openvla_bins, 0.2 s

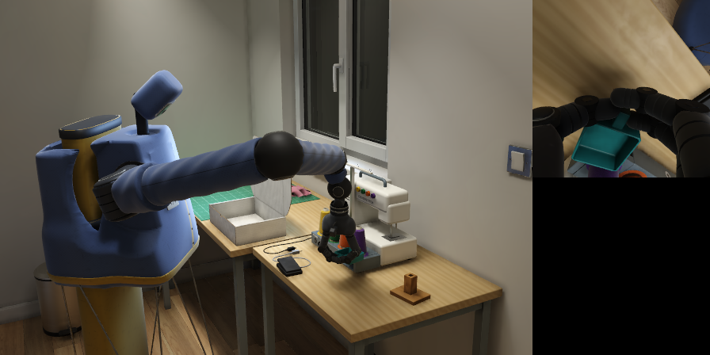R 240 279 1812, 3 94 35, -90 -12 42, 0, tips 0 -12 160, 15 -2 156, -15 16 162. Camera 858, -4 -96 -27

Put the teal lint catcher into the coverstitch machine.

105 135 148 126 155 138 0 128 128 128 128 128 128 128 128 128
